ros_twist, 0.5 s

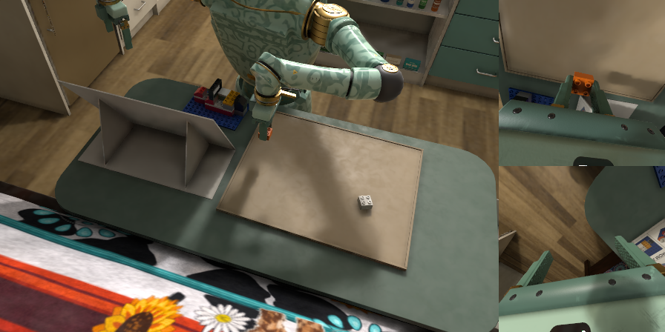R 455 -332 183, 0 0 -100, 35 94 0, 110. L 509 223 97, 0 1 -100, 98 19 1, 30. Base. Camera 1272 590 957, -56 -31 -77, -50 87 2

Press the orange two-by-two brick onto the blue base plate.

right_twist: {linear: {x: 0.000, y: 0.000, z: 0.000}, angular: {x: 0.00, y: 0.00, z: 0.00}}
right_gripper: {position: 0.110}
left_twist: {linear: {x: -0.050, y: -0.228, z: 0.032}, angular: {x: 0.01, y: 0.00, z: -0.05}}
left_gripper: {position: 0.020}
cmd_vel: {linear: {x: 0.000, y: 0.000}, angular: {z: 0.000}}
